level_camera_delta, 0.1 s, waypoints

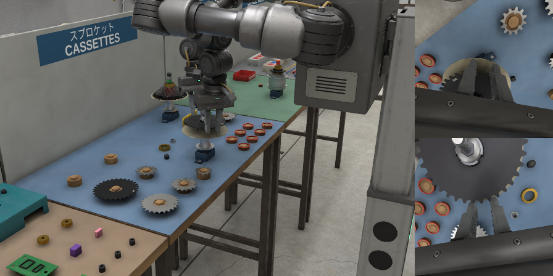R -34 515 1480, 5 98 -17, -95 0 -31, 22. L 14 513 1335, -4 99 13, -95 0 -31, 22. Base. Camera 648, 0 38 93, 100 0 0

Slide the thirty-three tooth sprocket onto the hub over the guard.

R502512493498499499499 L498509505502500501499 B499500500
